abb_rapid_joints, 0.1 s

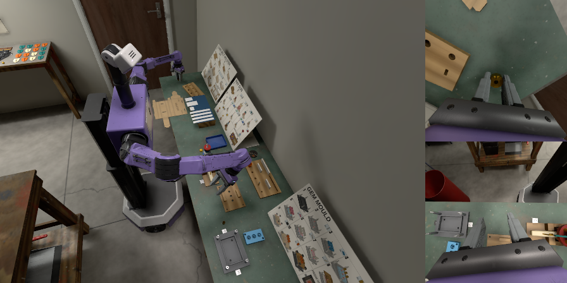R joints 139 43 24 89 -10 -127 43, 431 -403 205, -53 -19 -82, -33 94 -1, 49. L joints 142 104 36 65 -68 -100 43, 322 736 38, 0 0 -100, -70 71 0, 27. Torso joints 730. Base. Camera 296 -880 1171, 13 61 -78, 99 -16 4
T_ROB_R: MoveAbsJ [138.6,43.4,23.6,89.1,-9.6,-126.7,43.4], vmax, fine, tool0;
T_ROB_R: g_MoveTo 48.6;
T_ROB_L: MoveAbsJ [142.2,103.6,36.2,65.2,-68.0,-100.0,42.7], vmax, fine, tool0;
T_ROB_L: g_MoveTo 26.6;
Set_torso [730.2];
Set_base [0.0,0.0,0.0];

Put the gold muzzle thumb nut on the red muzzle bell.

T_ROB_L: MoveAbsJ [137.1,107.6,45.8,80.0,-68.1,-108.4,56.8], vmax, fine, tool0;
T_ROB_L: g_MoveTo 16.8;
